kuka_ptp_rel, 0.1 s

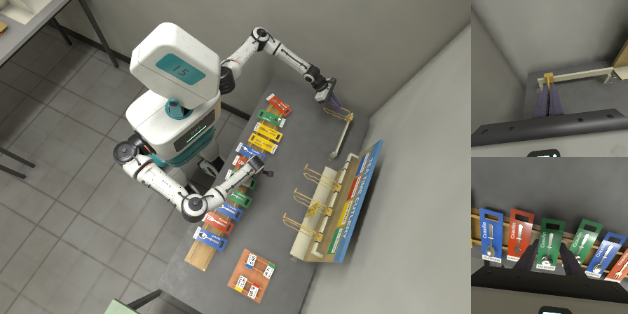R joints 90 -4 -103 85 97 -80 63, 358 77 34, -11 -5 -99, 41 -91 0, 55. L joints 111 108 -122 92 75 -24 10, 463 690 114, 78 24 -58, 29 -96 -1, 4. Torso joints 299. Base. Camera 543 -257 1311, -21 29 -93, 71 70 5

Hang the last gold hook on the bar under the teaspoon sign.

R: PTP_REL {A1 1.43, A2 1.09, A3 0.20, A4 1.94, A5 -1.39, A6 1.05, A7 1.42}
R: GRIP(52.4)
L: PTP_REL {A1 1.91, A2 1.03, A3 1.66, A4 1.89, A5 -1.25, A6 -3.77, A7 0.55}
L: GRIP(0.1)
